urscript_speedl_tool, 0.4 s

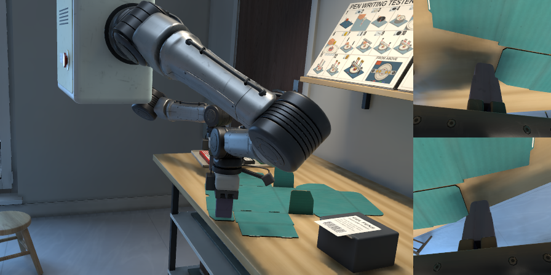R 65 388 981, 0 100 0, 4 0 -100, 0. L 52 387 1381, 0 100 0, 3 0 -100, 0. Base. Camera 422, 1 21 98, 100 -6 0

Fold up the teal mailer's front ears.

speedl(in_tool([0.037, -0.007, 0.000, 0.00, 0.00, -0.17]), a=5) # right
rq_move(254) # right
speedl(in_tool([-0.029, -0.005, 0.001, 0.00, 0.00, -0.17]), a=5) # left
rq_move(254) # left
set_base([0.005, 0.048, -0.159])
